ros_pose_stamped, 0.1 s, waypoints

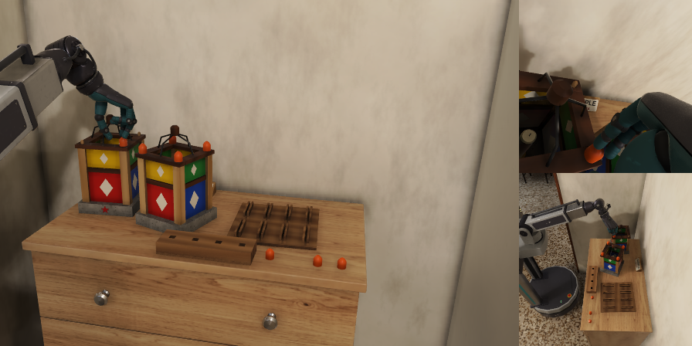R 669 -199 1176, 0 0 -100, 59 -81 0, 22, tips 15 29 122, 24 67 123, 6 66 123, -8 31 78, -18 32 70. Base. Camera -540 -489 1492, 94 -6 -33, -5 -100 3
pose: {position: {x: 0.6693, y: -0.1988, z: 1.1758}, orientation: {x: 0.951, y: 0.310, z: 0.001, w: 0.001}}
gripper: {position: 0.0220}
thumb: {thumb_x: 0.0146, thumb_y: 0.0292, thumb_z: 0.1217}
index: {index_x: 0.0238, index_y: 0.0665, index_z: 0.1227}
middle: {middle_x: 0.0061, middle_y: 0.0658, middle_z: 0.1227}
ring: {ring_x: -0.0084, ring_y: 0.0310, ring_z: 0.0781}
little: {little_x: -0.0177, little_y: 0.0319, little_z: 0.0697}
base: {forward: 0.0000, left: 0.0000, turn_left: 0.000}

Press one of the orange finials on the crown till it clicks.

pose: {position: {x: 0.6693, y: -0.1988, z: 1.1658}, orientation: {x: 0.951, y: 0.310, z: 0.000, w: -0.001}}
gripper: {position: 0.0211}
thumb: {thumb_x: 0.0147, thumb_y: 0.0290, thumb_z: 0.1217}
index: {index_x: 0.0237, index_y: 0.0654, index_z: 0.1226}
middle: {middle_x: 0.0064, middle_y: 0.0654, middle_z: 0.1230}
ring: {ring_x: -0.0083, ring_y: 0.0314, ring_z: 0.0775}
little: {little_x: -0.0176, little_y: 0.0321, little_z: 0.0698}
base: {forward: 0.0000, left: 0.0003, turn_left: 0.000}
